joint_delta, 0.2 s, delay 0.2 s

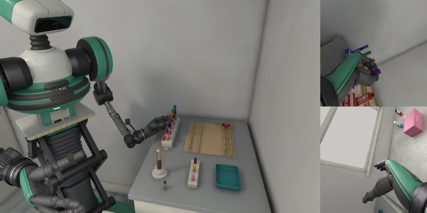R joints 0 10 0 125 32 -35 93, 535 -148 301, 59 79 17, 79 -53 -31, 96, tips 15 -12 123, 21 106 124, 4 106 125, -13 107 122, -28 104 102. L joints -33 15 -6 104 80 87 36, 269 424 103, 83 47 31, 50 -86 -4, 11, tips 15 -33 125, 24 -58 126, 6 -58 125, -10 -43 56, -22 -42 51. Torso joints 312. Base. Camera 896 -253 610, -65 64 -42, 72 70 -4

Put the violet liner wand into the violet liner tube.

L503498500494500502502489t500499500i500500500m500500499r499501500l501501500 B500500500
